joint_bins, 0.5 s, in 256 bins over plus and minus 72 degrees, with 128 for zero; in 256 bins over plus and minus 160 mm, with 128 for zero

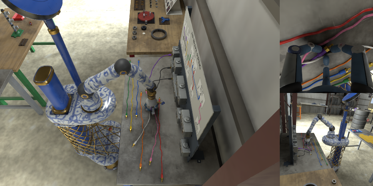R joints -2 46 10 107 140 -34 3, 508 21 7, 3 -24 -97, -75 -65 13, 26, tips 0 -21 133, 18 10 133, -18 10 132. Torso joints 573. Base. Camera 475 -745 1305, -4 59 -81, 100 3 -3

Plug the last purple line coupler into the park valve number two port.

126 126 126 132 131 129 139 48 128 128 128 128 128 128 128 128 128 128 128 128 128
